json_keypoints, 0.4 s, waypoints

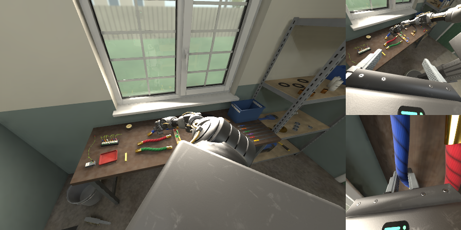R 561 -648 49, 48 -38 -79, -58 53 -62, 23. L 552 41 543, -23 -84 -49, -97 23 5, 110. Camera 90 -76 834, 36 -67 -64, -88 -48 0
{"right": {"points": [502.6, -601.9, 143.2, 573.0, -659.3, 62.0, 548.1, -636.8, 35.7]}, "left": {"points": [579.3, 142.0, 602.0, 488.8, 56.4, 546.1, 615.1, 26.2, 539.4]}}

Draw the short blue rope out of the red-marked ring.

{"right": {"points": [564.1, -577.8, 144.8, 624.5, -610.8, 45.9, 613.9, -596.3, 36.7]}, "left": {"points": [579.7, 142.5, 601.7, 489.2, 56.9, 546.1, 615.4, 26.6, 539.2]}}
